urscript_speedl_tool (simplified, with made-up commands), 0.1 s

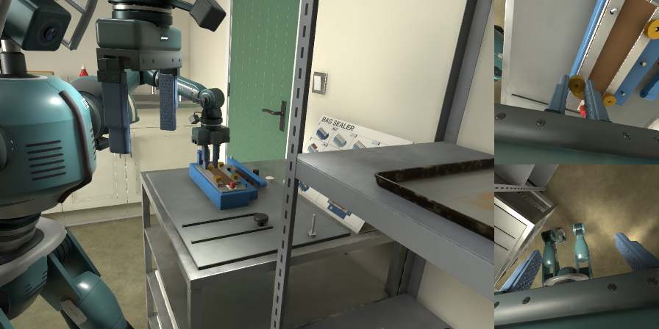R -116 98 408, 0 100 0, -21 0 -98, 110. L -98 350 1038, 0 100 0, 84 0 55, 24. Base. Camera 481, 2 31 95, 100 -5 0

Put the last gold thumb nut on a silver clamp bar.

right: speedl(in_tool([0.000, 0.000, 0.000, 0.00, 0.00, 0.00]), a=5)
right: rq_move(0)
left: speedl(in_tool([0.174, 0.065, 0.001, 0.00, -0.02, -0.73]), a=5)
left: rq_move(255)
set_base([0.000, 0.000, 0.00])
